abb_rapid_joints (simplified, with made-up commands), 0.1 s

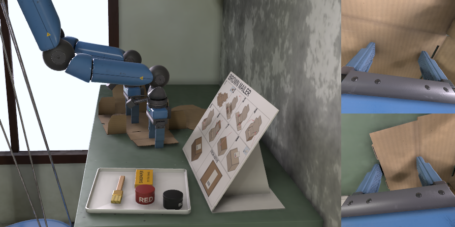R joints 2 12 70 3 -83 -4, 501 -215 15, 0 6 -100, -4 100 6, 75. L joints -22 11 72 0 -83 24, 466 57 15, 1 0 -100, -4 100 0, 94. Torso joints 778. Base. Camera 160 -1714 593, 24 92 -30, 97 -25 2
T_ROB_R: MoveAbsJ [1.6,12.4,69.9,3.3,-82.8,-4.1], v10, fine, tool0;
T_ROB_R: g_MoveTo 75.5;
T_ROB_L: MoveAbsJ [-22.3,11.3,71.5,-0.1,-82.7,24.3], v10, fine, tool0;
T_ROB_L: g_MoveTo 94.0;
Set_torso [777.5];
Set_base [0.0,0.0,0.0];

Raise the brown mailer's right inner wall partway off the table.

T_ROB_R: MoveAbsJ [0.5,12.7,69.6,3.4,-82.9,-3.0], v50, fine, tool0;
T_ROB_R: g_MoveTo 75.2;
T_ROB_L: MoveAbsJ [-22.0,11.6,69.1,0.3,-80.5,24.0], v100, fine, tool0;
Set_torso [776.5];
Set_base [-0.2,0.1,0.0];
